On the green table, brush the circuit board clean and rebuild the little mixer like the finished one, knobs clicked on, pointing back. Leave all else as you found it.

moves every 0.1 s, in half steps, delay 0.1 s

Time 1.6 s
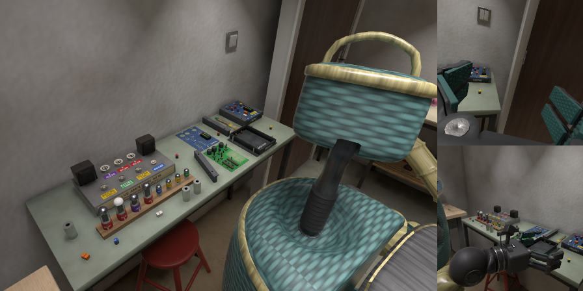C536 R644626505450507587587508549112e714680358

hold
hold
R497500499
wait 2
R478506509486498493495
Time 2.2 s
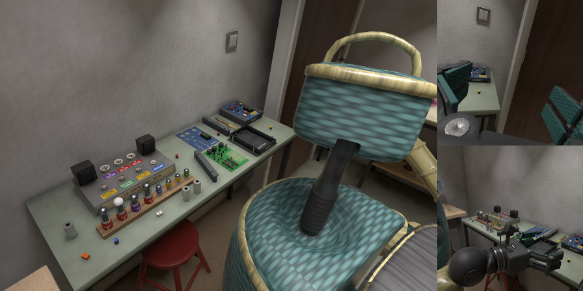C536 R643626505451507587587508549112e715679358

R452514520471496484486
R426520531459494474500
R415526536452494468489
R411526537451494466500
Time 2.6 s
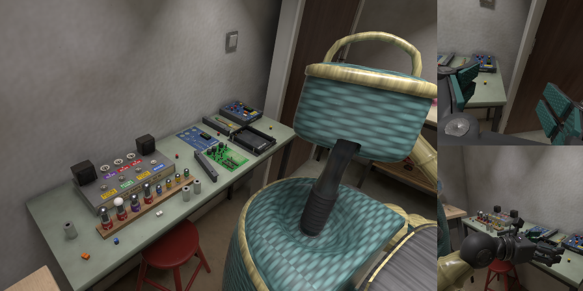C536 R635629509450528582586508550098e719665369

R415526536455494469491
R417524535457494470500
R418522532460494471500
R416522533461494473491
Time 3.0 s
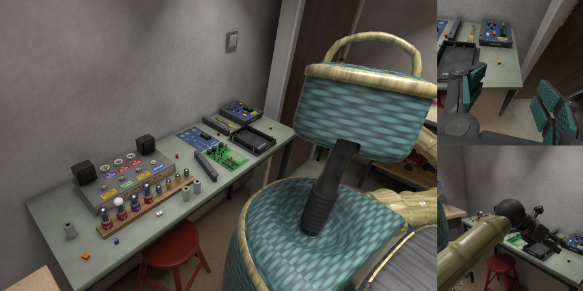C536 R616635516458565563585505552081e718645401

R419524534462492472500
R417524535464492472491
R417522535467494473500
R414522534468494475491
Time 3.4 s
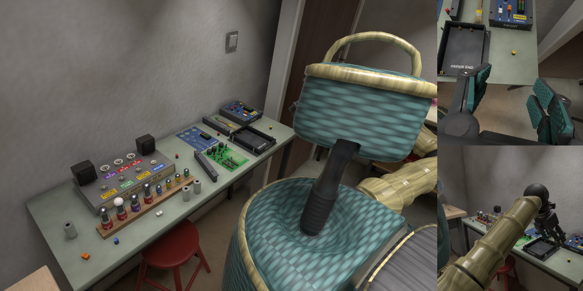C536 R599640524471587539583503555063e705637436

R409524536468492475500
R405524538467492473492
R405524538469492474500e376498617
R403524538472490475500e369504607
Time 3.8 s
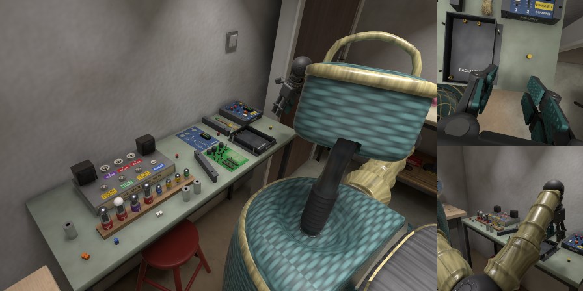C536 R580646532488598514580502559045e682634465

R406526539475490476497e378486586
R406526539477492477500e380460572
R408522539481492480500e387444556
R408522539481492482500e382438550
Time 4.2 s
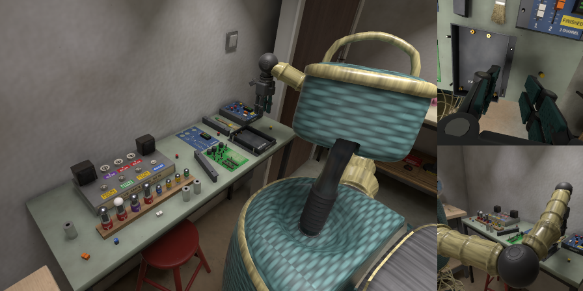C536 R560651541505600493576500565043e654630485

R406522539482492484500e378432540
R407524541485490485500e374428531
R410526540488490486500e371434524
R420528536491492489500e377444517
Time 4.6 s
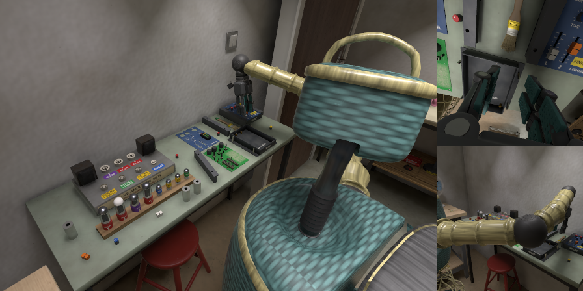C536 R539657550520596479572501570043e627616495

R444536526495496493500e412458507
R471540514499498498500e455478501
R492526506e487488499
hold
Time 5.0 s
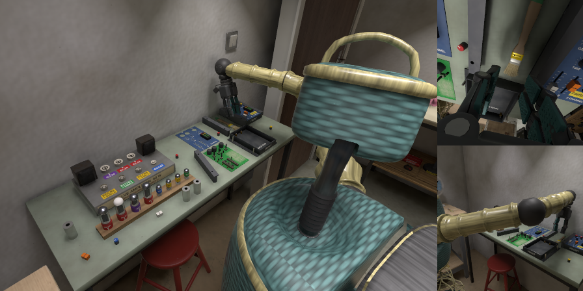C536 R527664555527593474569500572043e607608497

R500500500
hold
R502500499500500500496
R503516497e504498498
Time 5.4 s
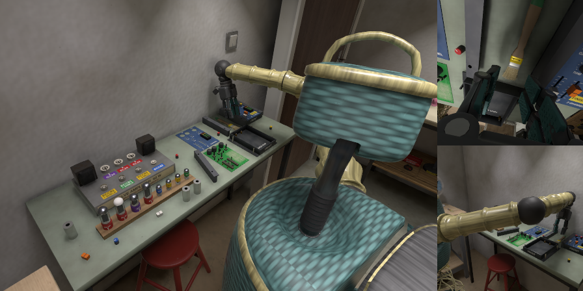C536 R526665556526593475569500572043e606607497

R507536495500500500492e506494498
R510550494e510498498
R511554495e510512502
R507548497
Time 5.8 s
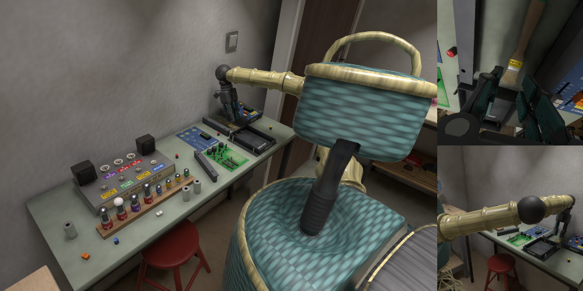C536 R528672555526593475569500572033e607606496

R502534499
R499516498
hold
hold
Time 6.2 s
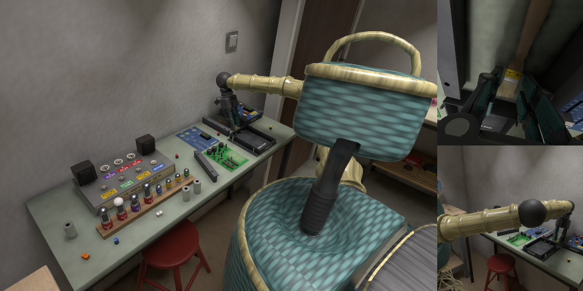C536 R529680555526593475569500572033e608609497

R499498498502502499481
hold
R499498498500500500500
hold
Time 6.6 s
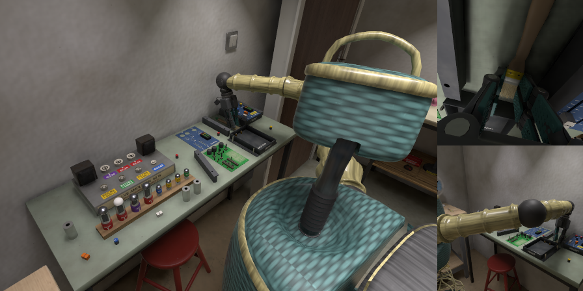C536 R529680555526593475570499572024e609609497

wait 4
R497498499
hold
hold
hold
R499468498
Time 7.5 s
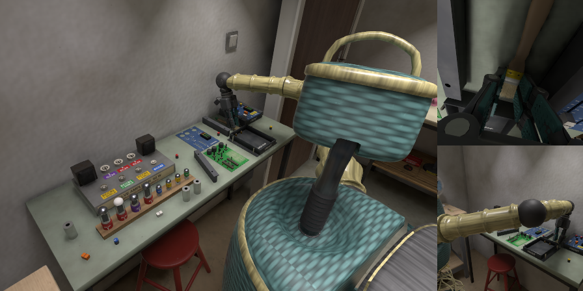C536 R529680555526593475569500572024e608609497

R499438498501496502500
R501422491504478505500
R501428482505456507500
R501448478506436508500
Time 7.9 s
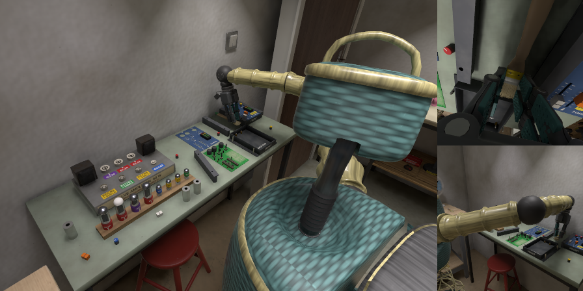C536 R529670554526594478564500577024e610605496

R503470475507424512500
R502480473504418516500
R501482471501418517500
R501484471498418516500e558514489
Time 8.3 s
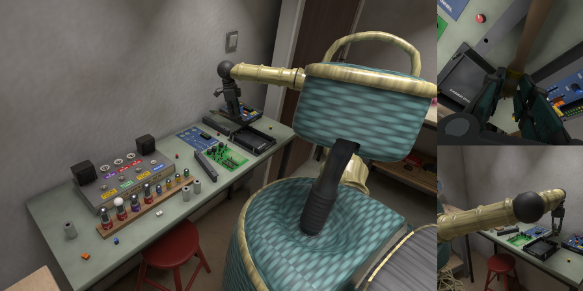C536 R529661549524597497515500599024e620600492

R501486471497418514500e556520489
R501486471495418515500
R500484470491418515500
R500484470488418512500
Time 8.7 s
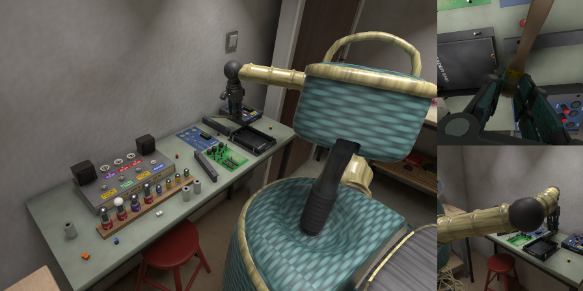C536 R529659543512599506454500589024e632604490

R500486470488418512500
R500486470487418510500
R502484469485416506500
R502484469484418504500
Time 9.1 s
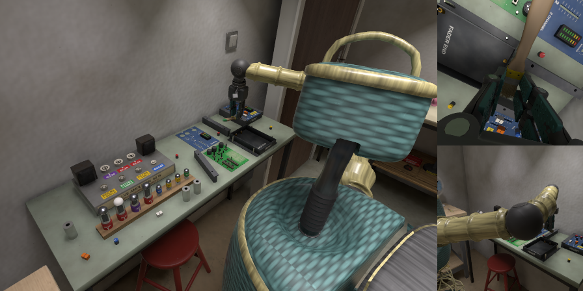C536 R530655536500600501411500546024e640606488

R500484470484418503500e495510504
R502486469484416498500e486508508
R503488471485418495500e480502509
R501486471484422494500
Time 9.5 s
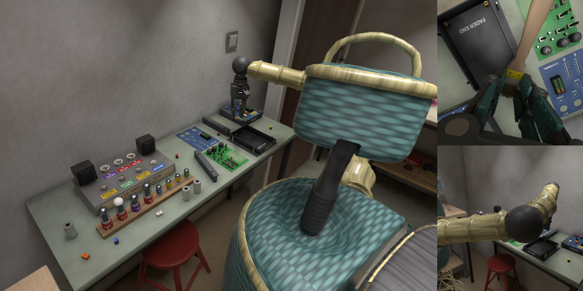C536 R531652530502599489401500485024e639608488

R501484471486426493500
R501488478491440493500
R502492484493458494500
R501496491497478497500
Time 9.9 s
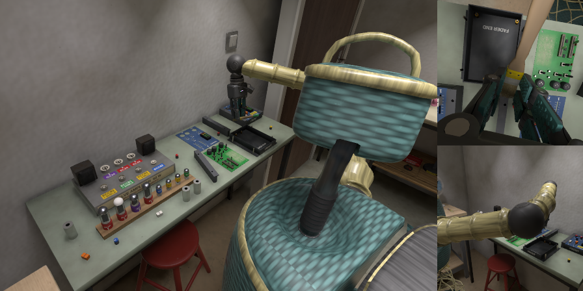C536 R531649524514598484423500436024e634607490

R500498496499492498500
hold
hold
R493508477
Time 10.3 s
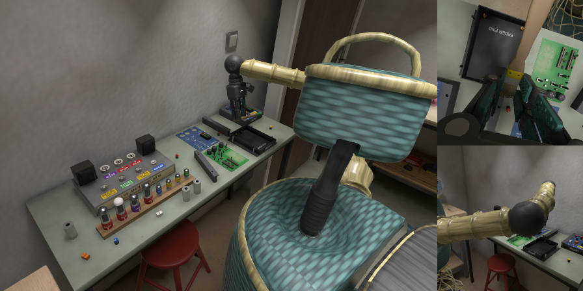C536 R531649523517597484430500429024e633606490

R486516452
R480524426
R477530410
R475536404
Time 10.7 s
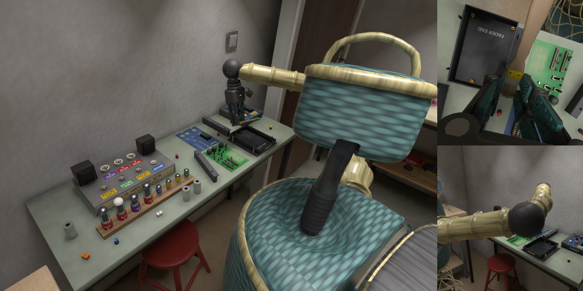C536 R529652514517597484430501429024e634607490

R476542406e496516506
R482556436e497524508
R491570467
R498568490
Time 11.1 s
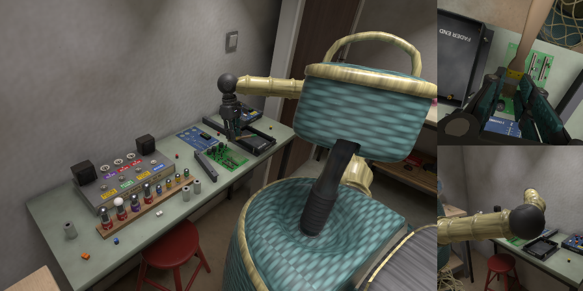C536 R524662496517597485430501429024e634609491

R500558496
R505540491
R512524486
R524510475
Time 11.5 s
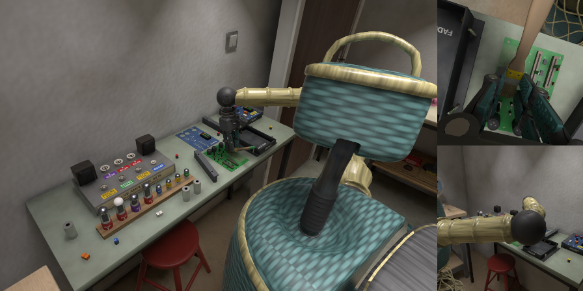C536 R524675494517597483430500429024e634614492

R535502464
R541502459
R543502458
R543502458
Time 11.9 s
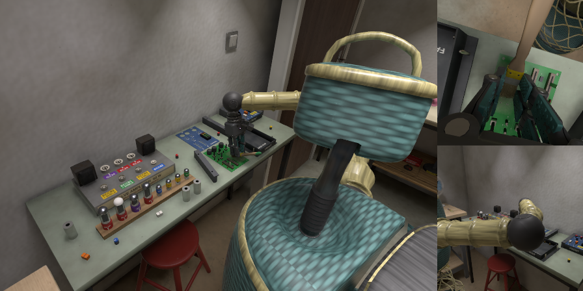C536 R531676487516597484430500429024e642615489

R538502462
R512502488
R487502516
R469502535
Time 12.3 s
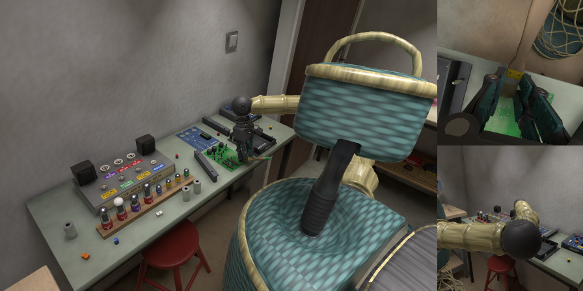C536 R538676481516597484430500429024e649616486

R461504542e462502518
R459504543
R461504542
R472504531500500500500
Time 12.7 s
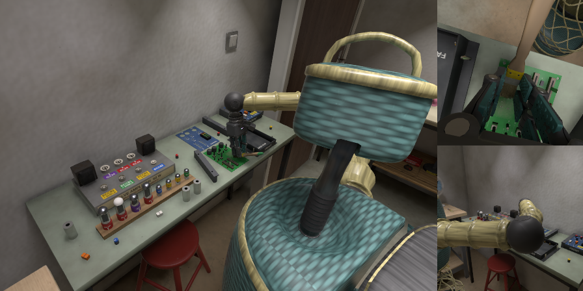C536 R531676489517597483430500429024e641615489

R487504516
R511504491
R533504471
R544504460
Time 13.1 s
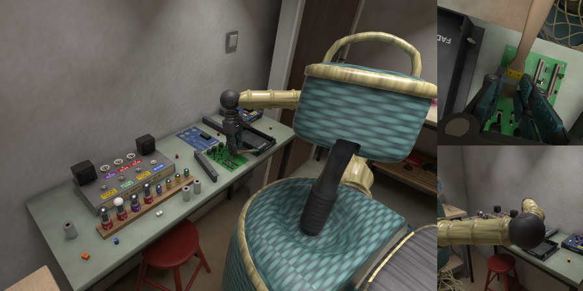C536 R528676492517597484430500429024e639615490

R542504456
R541504457
R539498460
R531472470
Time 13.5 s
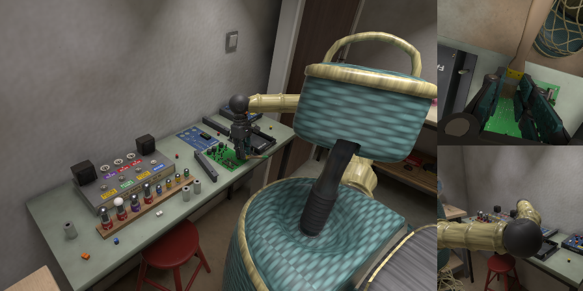C536 R537677483516597484430500429024e648616486

R515440485499502498500
R509420501503514501500
R510420513507526506500e525488483
R517448525510544509500e543506478
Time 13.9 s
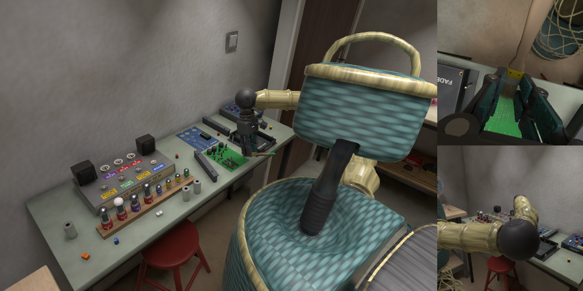C536 R542666480516597484427500432024e653614483

R522474532515558509500
R524488536518562507500
R524490536520564507500
R523492534519562505500
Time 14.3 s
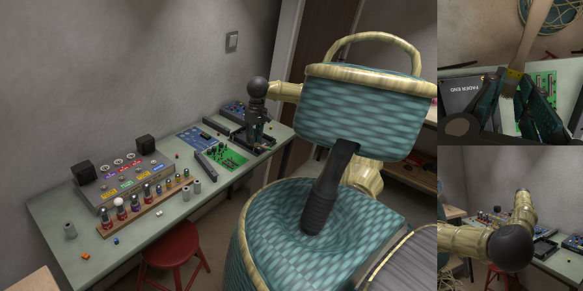C536 R547658486504599491406500465024e663616478

R520492533519556503500
R515494526517546499500
R511494517513534499500
R506496508506518500500
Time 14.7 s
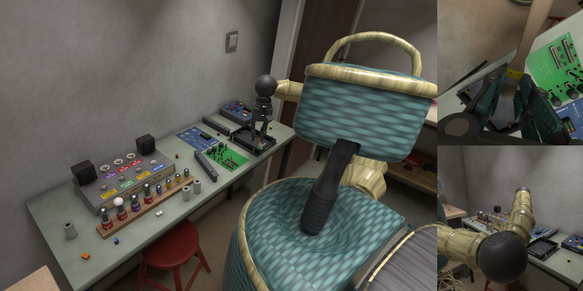C536 R551657493500600504400500507024e668617474

hold
hold
hold
R493502514502516499500
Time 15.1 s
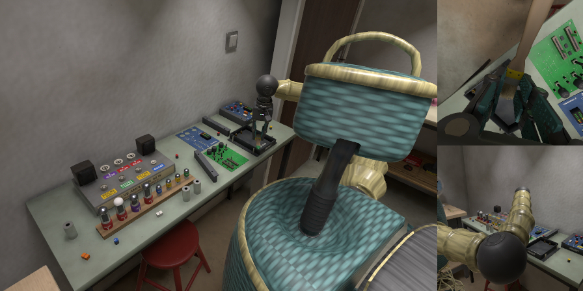C536 R552656494501600506401500515024e669617474

R487504531504534498500
R479508548506550498500
R476508558506560498500e464490524
R476508562506566498500
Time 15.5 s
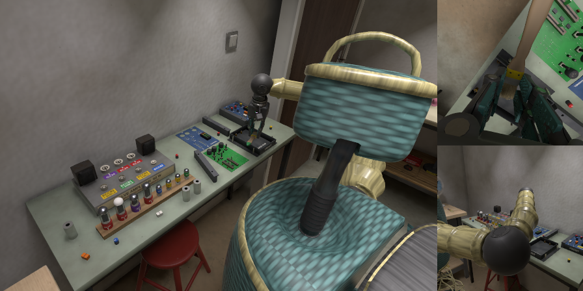C536 R549658502504600508409500542024e665615476

R475508565507568497500
R474508563507566495500
R474508563507566495500
R474508563505568496500
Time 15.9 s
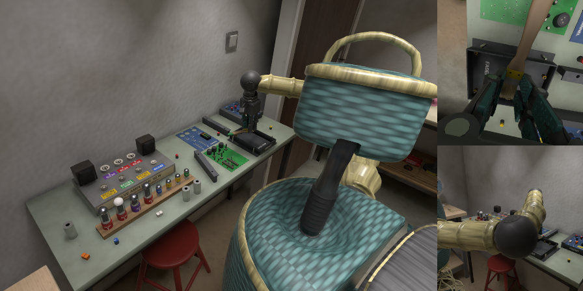C536 R544660516512599508441501581024e655611482

R474508563504568494500
R474506563504568494500e439490526
R474508563502568495500
R476510562501566493500
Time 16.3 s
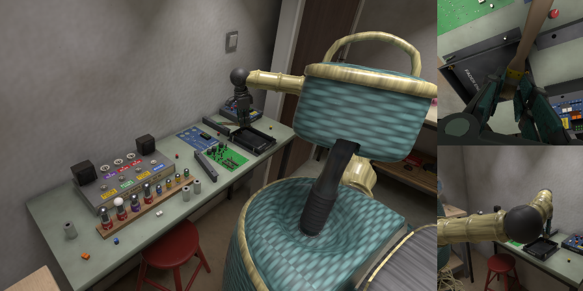C536 R538662530519598502489500599024e642607487

R474508563501566493500
R472508564500568494500
R474510561500568494500
R475520560498566494500
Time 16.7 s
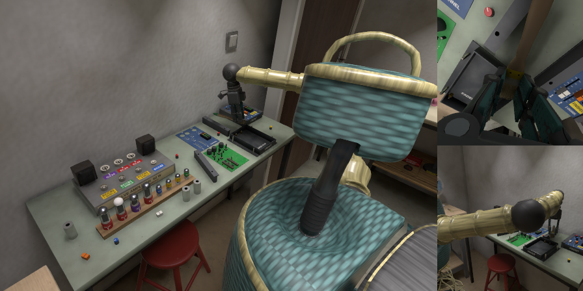C536 R533664545522597490540500592024e627605492

R478534555498560496500
R484552535501538497500e467528514
R495566513502514499500
R500558500
